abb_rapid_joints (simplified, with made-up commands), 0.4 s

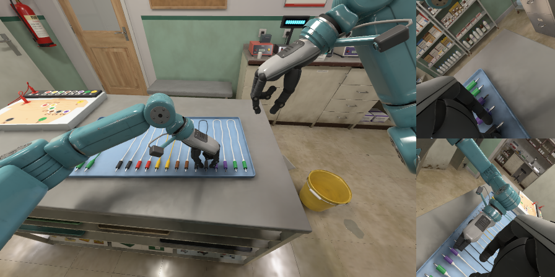R joints 98 33 -44 91 106 -102 -25, 495 -139 214, -2 -1 -100, 1 100 -1, 10, tips 15 29 125, 15 65 125, 7 43 74. L joints 85 28 -69 104 88 -70 -19, 471 6 21, 1 -1 -100, 0 100 -1, 7, tips 15 -31 124, 15 -63 126, 6 -43 74. Torso joints 191. Base. Head 0 43. Camera 203 0 389, 73 0 -68, 0 -100 0
T_ROB_R: MoveAbsJ [97.7,33.5,-43.5,91.4,106.2,-101.7,-25.2], v10, fine, tool0;
T_ROB_R: g_MoveTo 10.3;
T_ROB_R: Set_thumb [15.3,28.8,124.5];
T_ROB_R: Set_index [15.2,65.0,125.3];
T_ROB_R: Set_middle [6.7,43.1,73.9];
T_ROB_L: MoveAbsJ [85.1,28.0,-68.9,104.3,88.1,-69.8,-19.0], v10, fine, tool0;
T_ROB_L: g_MoveTo 7.0;
T_ROB_L: Set_thumb [14.9,-31.0,124.5];
T_ROB_L: Set_index [15.2,-62.6,125.8];
T_ROB_L: Set_middle [6.3,-43.5,74.0];
Set_torso [191.1];
Set_base [0.0,0.0,0.0];
Set_head [0.0,43.0];

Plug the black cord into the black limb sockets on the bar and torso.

T_ROB_R: MoveAbsJ [97.7,33.4,-43.5,91.4,106.2,-101.7,-25.3], v10, fine, tool0;
T_ROB_R: g_MoveTo 10.0;
T_ROB_R: Set_thumb [15.3,28.9,124.5];
T_ROB_R: Set_index [15.0,64.8,125.2];
T_ROB_R: Set_middle [6.7,43.1,74.0];
T_ROB_L: MoveAbsJ [84.7,28.0,-69.0,104.1,87.9,-69.5,-19.3], v10, fine, tool0;
T_ROB_L: g_MoveTo 3.7;
T_ROB_L: Set_thumb [14.9,-34.0,124.5];
T_ROB_L: Set_index [15.3,-58.3,125.7];
T_ROB_L: Set_middle [6.3,-43.5,74.1];
Set_base [0.0,0.1,0.0];
Set_head [0.2,42.9];
